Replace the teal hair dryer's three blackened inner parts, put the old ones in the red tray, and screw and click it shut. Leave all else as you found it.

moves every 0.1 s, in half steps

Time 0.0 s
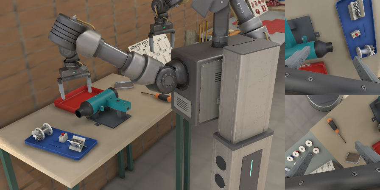C526 R518623641500600500412500452110e584536623 L420648568500600500412500452110e434562509

hold
R500498500 L500496500
R500490500e500490500 L500490500e500490500
R500480500e500480500 L502480501e500480500
R500470500e500470500 L502470501e500470500
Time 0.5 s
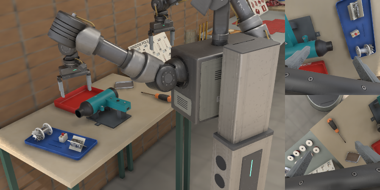C526 R518620641500600500412500452110e584534623 L420644568500600500412500452110e434560509

R502462501e500464500 L500462500e500464500
R502454501e502458499 L500454500e502458501
R500450500e503456497 L500450500e502454499
R501452498e501456498 L500452500e502456499
R502458499e500458500 L500456500e500458500
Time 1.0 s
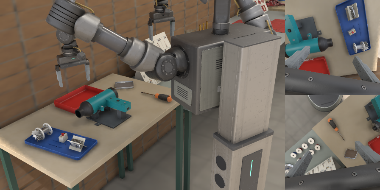C526 R518608641500600500412500452110e585523622 L420632568500600500412500452110e435548509

R502460501e500460500 L502460501e500460500
R500460500e500460500 L502460501e500460500
R500460500e500460500 L500462500e500460500
R500460500e500460500 L500460500e500458500
R500460500e500460500 L501460498e500460500
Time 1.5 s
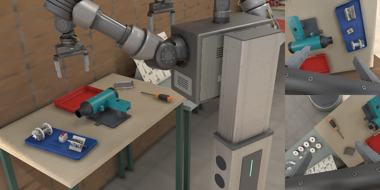C526 R518598641500600500412500452110e585512622 L420622568500600500412500452110e435537509

R500462500e499460502 L500460500e498460499
R502460501e500458500 L500460500e498460499
R502456501e501458498 L502456501e500458500
R500458500e500460500 L502458501e500458500
R500460500e500460500 L500458500e500458500
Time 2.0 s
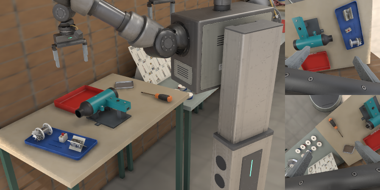C526 R518586641500600500412500452110e585500622 L420610568500600500412500452110e435526509

R500458500e500458500 L500458500e500458500
R500458500e500458500 L500458500e500458500
R500460500e500458500 L500460500e500460500
R502458501e500458500 L500458500e500458500
R502458499e502458501 L502460501e500460500
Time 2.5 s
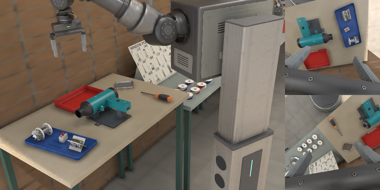C526 R518574641500600500412500452110e585489622 L420599568500600500412500452110e435515509

R501460498e499458502 L502460501e500460500
R500458500e500458500 L502458501e500458500
R500460500e500458500 L500458500e500458500
R502466501e499460504 L500464500e498462499
R502476501e496466505 L500474500e494470500
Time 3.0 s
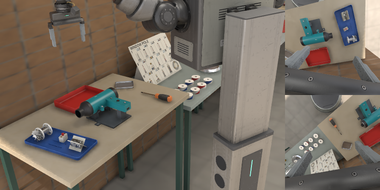C526 R518565641500600500412500452110e585478622 L420589568500600500412500452110e434504509

R500484500e499478504 L500486500e496482501
L500494500
hold
hold
hold
hold
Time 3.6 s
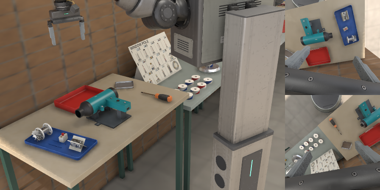C526 R518563641500600500412500452110e584475623 L420587568500600500412500452110e434501509

B500500505
B500500518
L501500498 B500500535
R497498497 B500500550
L498500491 B500500561
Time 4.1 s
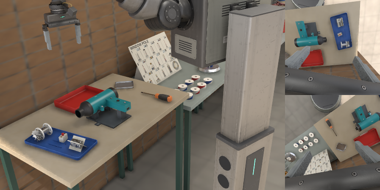C526 R507563634500600500418500442110e577475623 L418587550500600500418500442110e438501496

R498498493 B500500565
B500500565
L502498501 B500500558
B500500548
B500500533
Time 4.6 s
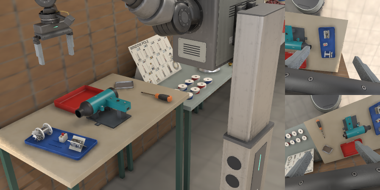C526 R489563616500600500433500426110e559475621 L421587514500600500433500426110e452502465

L501498504 B500500517
R501500504 L500498506 B502500511
B506500521
L499500502 B511500538
B514501553
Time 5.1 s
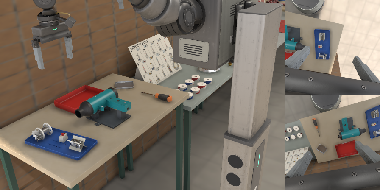C526 R480563611500600500440500420110e550475621 L422587503500600500440500420110e457501457

R493500494 B516501560
B515501558
B513501548
B509500533
B504500514
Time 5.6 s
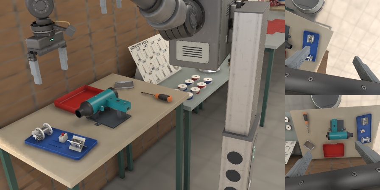C526 R463563595500600501455501411110e529475619 L425588479500600500455500411110e470502440

R508498509 L503494509
L502496507
hold
hold
hold
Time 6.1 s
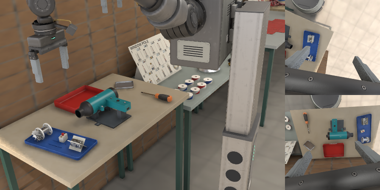C526 R464563596500600500455500411110e529475619 L425587480500600500455500411110e471501440

hold
R501500502
hold
hold
hold
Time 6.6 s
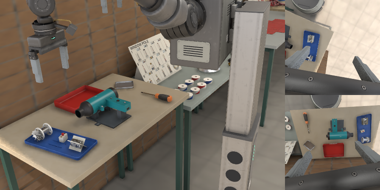C526 R464563596500600500455500411110e529475619 L426587480500600500455500411110e471501440

hold
L499502498
L499502496502504501500
L502502494504506499500
L500504492506508500500
